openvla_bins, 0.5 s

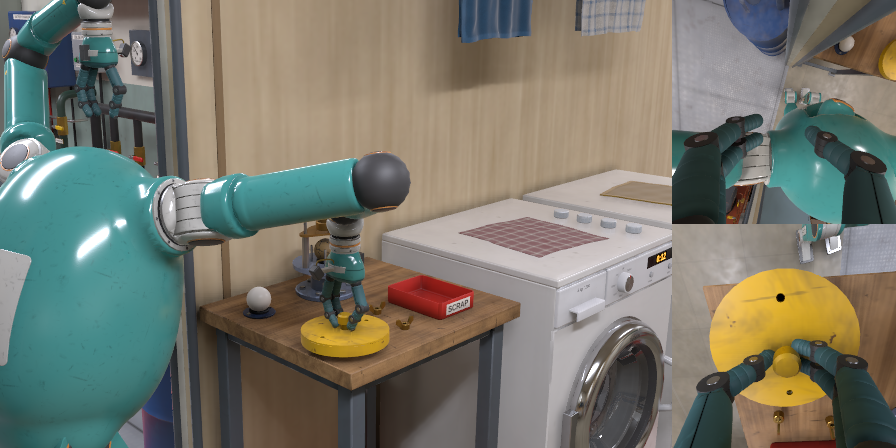R 18 192 1663, 1 96 26, -68 -19 71, 17, tips 0 -17 144, 12 16 146, -12 18 147. L -476 -233 1722, 0 97 26, 82 15 -55, 46, tips 0 32 145, 12 -31 147, -12 -31 147. Base. Camera 672, 0 -97 -26

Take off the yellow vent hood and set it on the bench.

127 88 124 128 128 128 96 128 112 128 128 146 128 128 144 128 128 128 128 128 128 128 92 128 128 128 128 128 128 128 128 128 128 128 128
